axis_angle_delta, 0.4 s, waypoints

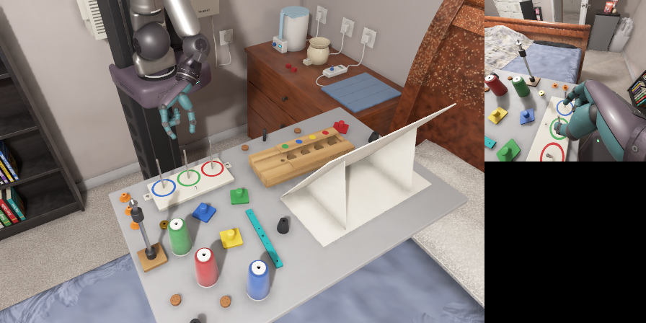R 383 -120 179, 54 -12 -83, -27 -96 -3, 24, tips 15 20 125, 15 74 125, 6 44 74, -10 40 66, -22 39 59. Base. Camera 1052 -483 754, -55 48 -68, 66 75 -1

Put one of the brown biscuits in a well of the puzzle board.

position: -1.9 15.2 -5.3; rotation: 0.05 -0.22 0.97 5.4; gripper: 2.4; thumb: 0.0 0.0 0.0; index: 0.0 0.0 0.1; middle: 0.0 0.0 0.0; ring: 0.0 0.0 0.0; little: 0.0 0.0 0.0
